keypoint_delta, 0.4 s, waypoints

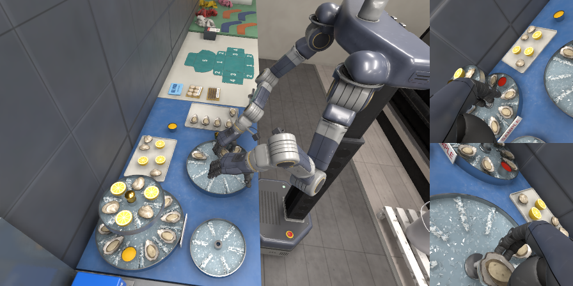R 99 812 698, 0 100 1, -94 0 -34, 43, tips 15 17 124, 23 75 125, 6 75 125, -10 43 56, -22 42 51. L 92 606 422, 0 100 0, 90 0 -43, 96, tips 15 12 123, 21 -106 124, 4 -106 125, -13 -107 122, -28 -104 102. Base. Camera 910, 5 73 68, 100 -6 0

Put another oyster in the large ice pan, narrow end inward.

R539507397483501498516500496t501511498i499495499m500494498r500500500l500500500 L500500500 B500500500
